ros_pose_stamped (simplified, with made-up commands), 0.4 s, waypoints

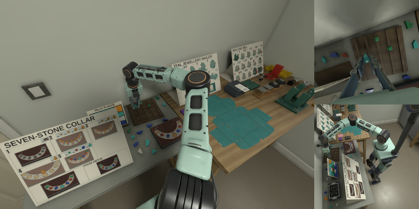R 639 -95 933, 12 -2 -99, -9 -100 1, 22. Base. Head -29 43. Camera -7 95 1557, 64 -35 -68, -48 -88 0
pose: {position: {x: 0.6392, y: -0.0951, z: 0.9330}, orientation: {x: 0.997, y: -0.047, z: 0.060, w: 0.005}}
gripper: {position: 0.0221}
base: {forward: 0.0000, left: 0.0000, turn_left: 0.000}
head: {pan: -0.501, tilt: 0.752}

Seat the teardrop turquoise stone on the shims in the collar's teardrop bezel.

pose: {position: {x: 0.5046, y: -0.1479, z: 0.9317}, orientation: {x: 0.998, y: -0.029, z: 0.056, w: 0.007}}
gripper: {position: 0.0204}
base: {forward: -0.0001, left: 0.0000, turn_left: 0.000}
